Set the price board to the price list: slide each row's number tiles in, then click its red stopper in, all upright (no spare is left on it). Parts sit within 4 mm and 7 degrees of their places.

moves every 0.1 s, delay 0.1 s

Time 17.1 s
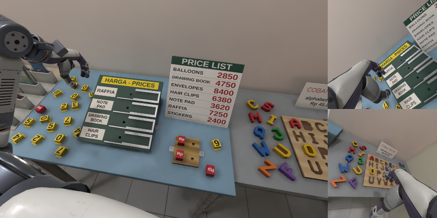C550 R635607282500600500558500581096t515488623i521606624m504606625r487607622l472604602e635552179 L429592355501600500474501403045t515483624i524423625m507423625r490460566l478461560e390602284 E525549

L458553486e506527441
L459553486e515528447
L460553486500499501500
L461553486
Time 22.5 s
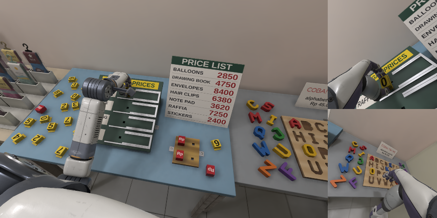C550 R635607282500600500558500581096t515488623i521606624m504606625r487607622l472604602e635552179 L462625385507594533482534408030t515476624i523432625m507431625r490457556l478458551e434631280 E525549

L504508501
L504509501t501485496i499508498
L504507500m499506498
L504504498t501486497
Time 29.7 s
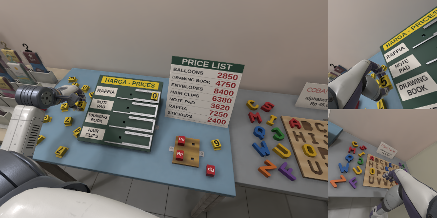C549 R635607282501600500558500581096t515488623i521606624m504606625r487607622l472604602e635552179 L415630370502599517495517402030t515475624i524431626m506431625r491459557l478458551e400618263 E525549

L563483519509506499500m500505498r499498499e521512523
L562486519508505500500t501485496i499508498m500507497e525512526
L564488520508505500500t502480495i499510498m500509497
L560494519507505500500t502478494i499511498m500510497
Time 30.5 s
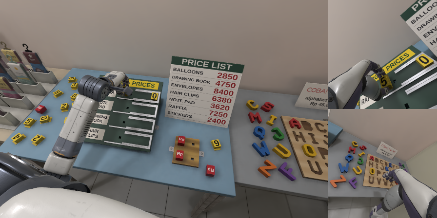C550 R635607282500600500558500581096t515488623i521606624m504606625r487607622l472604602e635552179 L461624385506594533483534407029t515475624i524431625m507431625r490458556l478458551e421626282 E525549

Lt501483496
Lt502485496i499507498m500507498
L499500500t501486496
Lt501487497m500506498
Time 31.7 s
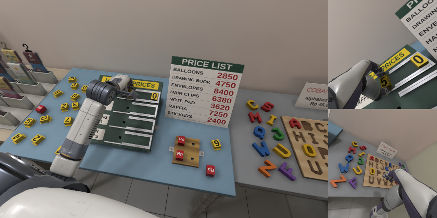C550 R635607282500600500558500581096t515488623i521606624m504606625r487607622l472604602e635552179 L464628385506594534482534408029t515475624i524431625m506431625r490458556l478458551e423627281 E525549

L506501498t502484496i499508498
L509501498t501485496m500507498
L513500498t501486497
L518500497i499507498
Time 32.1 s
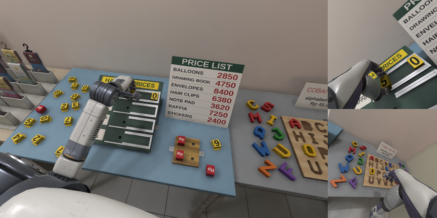C549 R636607282500600500558500581096t515488623i521606624m504606625r487607622l472604602e635552179 L468629384506594534482534408030t515475624i524431625m506431625r490458556l478458551e425629280 E525549

L523500496t501487497
L529500495
L531500495
L531500495t502485496i499508498
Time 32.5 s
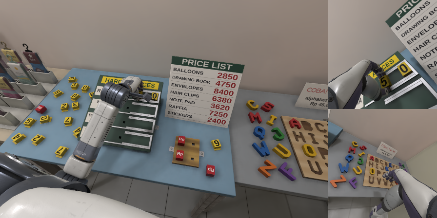C550 R635607282500600500558500581096t515488623i521606624m504606625r487607622l472604602e635552179 L477629383506594534482534408030t515476624i524431625m506431625r490458556l478458551e430630281 E525549

L526500496
L520500497t501488497i499506499m500506498
L511500498t500496500i500502500m500502500
Lt500501500i500499500m500499500
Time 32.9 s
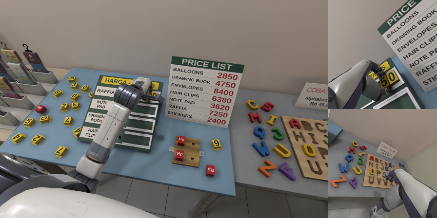C550 R635607282500600500558500581096t515488623i521606624m504606625r487607622l472604602e635552179 L487629381506594534482534408030t515476624i523431625m507431625r490458556l478458551e438632282 E525549

Lt500503500i500497500m500497500
Lm500497500
Lt500502500i500498500
L499499500t500505500i500495500m500495500r500501502l500501502
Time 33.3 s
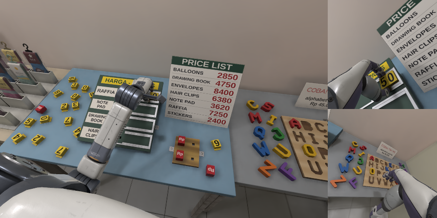C550 R635607282500600500558500581096t515488623i521606624m504606625r487607622l472604602e635552179 L487629381506594534482534408036t515479624i523428625m507428625r490458556l478458551e439632282 E525549

L496492497r500501504l501502503
L490484494r501503505l501502506
L472479494499498499500r500501506
L454481495497497499500l500500503
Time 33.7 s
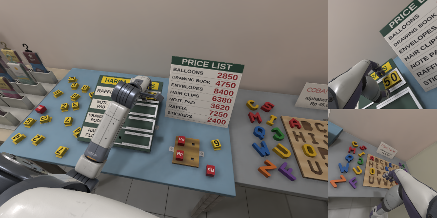C550 R635607282500600500558500581096t515488623i521606624m504606625r487607622l472604602e635552179 L484625379506594534483534408045t515483624i524423625m507423625r490460561l479460556e438631282 E525549

L438488499495495499500r500499503l500500502
L432496502494494499500r500500502l500500502
L430503505493493499500r500500502
L430507506493493500500
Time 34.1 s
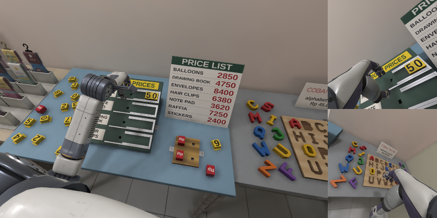C550 R636607282500600500558500581096t515488623i521606624m504606625r487607622l472604602e635552179 L459621379505596528490528405045t515483624i523423625m507423625r490460565l478460559e426628282 E525549

L429510508493492500500
L430512508492492500500
L431514508492491500500
L431515509492491500500
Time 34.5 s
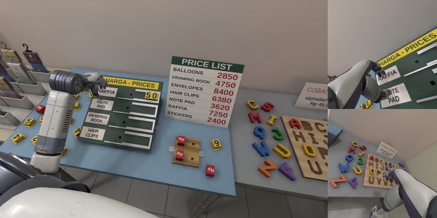C549 R635607282500600500558500581096t515488623i521606624m504606625r487607622l472604602e635552179 L430625382503598517501517402045t515483624i523423625m507423625r490460566l478460559e414624280 E525549

L431516509493492501500
L432517509493492501500
L432520508493492501500
L435521508494493501500
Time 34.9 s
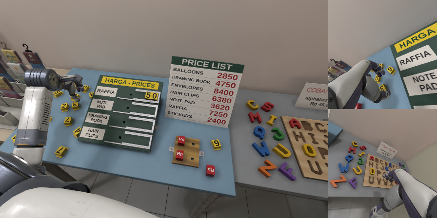C549 R635607282500600500558500581096t515488623i521606624m504606625r487607622l472604602e635552179 L402632386502600507512507401045t515483624i523423625m507423625r490460566l478460559e406618282 E525549

L439524507495494501500
L447526506496496501500
L464526504498497501500
L481521503
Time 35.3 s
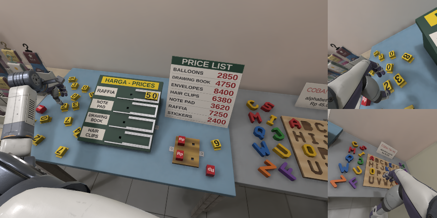C550 R636607282500600500558500581096t515488623i521606624m504606625r487607622l472604602e635552179 L379642388501600500519500402045t515483624i523423625m507423625r490460566l478460559e401612287 E525549

L494512501
hold
hold
hold
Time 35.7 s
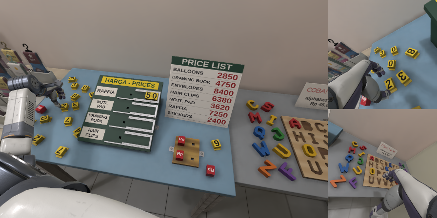C550 R635607282500600500558500581096t515488623i521606624m504606625r487607622l472604602e635552179 L376646389500600500520500402045t515483624i523423625m507423625r490460566l478460559e401611287 E525549

hold
L500505500
L501510500500501500500
L501515500
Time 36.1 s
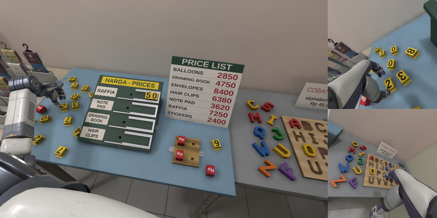C550 R635607282500600500558500581096t515488623i521606624m504606625r487607622l472604602e635552179 L376647389500600500520500402045t515483624i523423625m507423625r490460566l478460559e401612287 E525549

L500516500t500499500
L500513500t501491499i500504499m500504499r500500499
L500509500t500495500i500505500m500505500r500500501
Lt500496500
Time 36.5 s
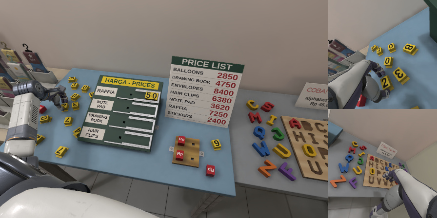C550 R635607282500600500558500581096t515488623i521606624m504606625r487607622l472604602e635552179 L376653389500600500519500402039t515479624i523425625m507425625r490460565l478460559e402613287 E525549

L500502500t500498500i500504500m500504500r500500501
Lt500497500i500505500m500504500
Li500502500m500502500r500500499
Lt501484496i499507498m499507497r500500497l501500499
Lt503470490i498513496m499513495l501500497
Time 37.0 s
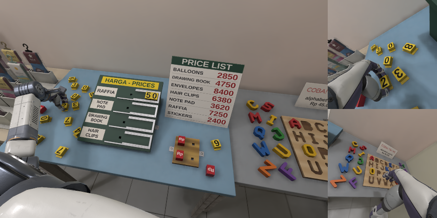C549 R635607282500600500558500581096t515488623i521606624m504606625r487607622l472604602e635552179 L376654389500600500519500402031t515476624i523430625m506430625r490460565l479460559e403613287 E525549

Lt503468488i498515495m499514494r500500497
L500498500t503469489i499516496m500515495r500500497l500500498
L501490500t503471490r500500497l500500498
L503479500t502472490i499515496m500514495r500500497l500500498
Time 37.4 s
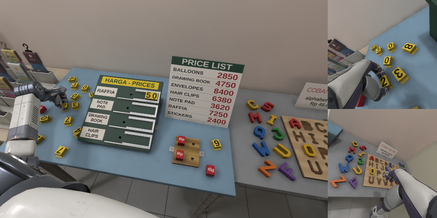C550 R635607282500600500558500581096t515488623i521606624m504606625r487607622l472604602e635552179 L376653389500600500519500402029t515474624i523431625m506431625r490460562l479460556e403613287 E525549

L512465499501502500500t502475492i498513497m499512496r500500497l501499498
L523455498503504500500t502479494i499510498m499510497l501499498
L537453497505506500500t502483495i499509498m499508497r500499497l500499498
L549458496506507499500t501485496i499508498m500507498l500500498
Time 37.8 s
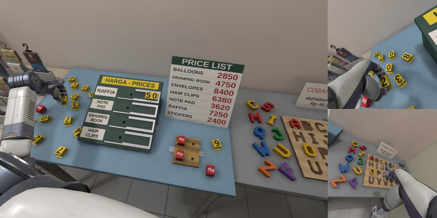C550 R636607282500600500558500581096t515488623i521606624m504606625r487607622l472604602e635552179 L385636388500600504515504401029t515475624i524431625m506431625r490460559l479459553e401613285 E525549

L558467495507508499500t501487497i499507498m500506498l500500498
L562475495508509499500t501488497r499499499l500499499
L566481495509509499500t501486497m500507498l500499499
L567486495509510499500t501483495i499508498m500508497r500499499
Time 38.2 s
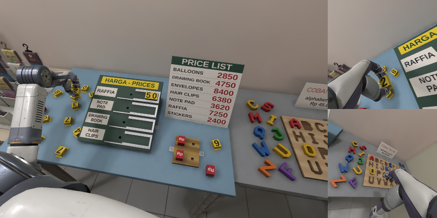C550 R635607282500600500558500581096t515488623i521606624m504606625r487607622l472604602e635552179 L406626387502599514504514401030t515475624i523431625m506431625r490459557l478459551e404616283 E525549

L567489495509510500500t501480495i499509498m499509497r500498499e521516496
L566491496508509500500i499510498e523515498
L567494497508508500500t502478494i499511498m499511497e524514500
L567497497507508500500i499511497e525513501
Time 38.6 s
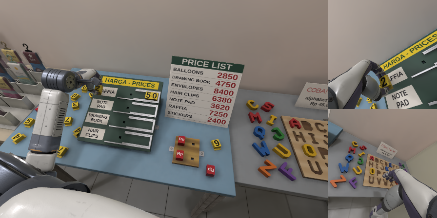C549 R635607282500600500558500581096t515488623i521606624m504606625r487607622l472604602e635552179 L433621385504597525492526404029t515475624i523431625m506431625r490457556l478458551e412622281 E525549

L564502499506507500500t502480495m500510497
L557507501505505500500t502482495i499509497m500509497
L541511503503503500500t501484496i499508498m500508497
L524512503502502500500t501485496m500507497
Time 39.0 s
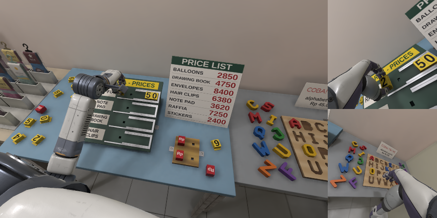C550 R635607282500600500558500581096t515488623i521606624m504606625r487607622l472604602e635552179 L458622385506594533484533407029t515475624i524431625m506431625r490457556l478458551e423627281 E525549

L510509502i499507499m500507498
hold
Lt501483496i499508498
hold
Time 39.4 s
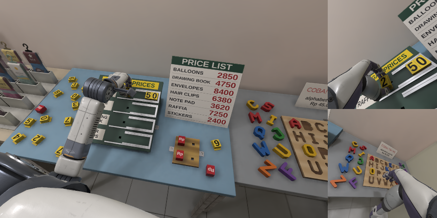C549 R635607282500600500558500581096t515488623i521606624m504606625r487607622l472604602e635552179 L463625385506594534483534408030t515475624i523431625m507431625r490457556l478458551e427629281 E525549

hold
L501503501t501485496
L503507501
L504509501
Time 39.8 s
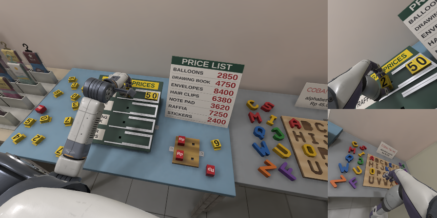C550 R635607282500600500558500581096t515488623i521606624m504606625r487607622l472604602e635552179 L463626385506594534483534408030t515475624i523431625m507431625r490457556l478458551e427629281 E525549

L504508500
L504505499
L505503497
L507502497t502483496m499508497
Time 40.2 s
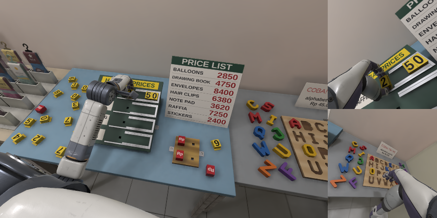C549 R635607282500600500558500581096t515488623i521606624m504606625r487607622l472604602e635552179 L464628385506594534483535408030t515475624i523431625m507431625r490457556l478458551e428630280 E525549

L510501498
L513501498
L517500498t502482495i499509498m500509497
L522500497
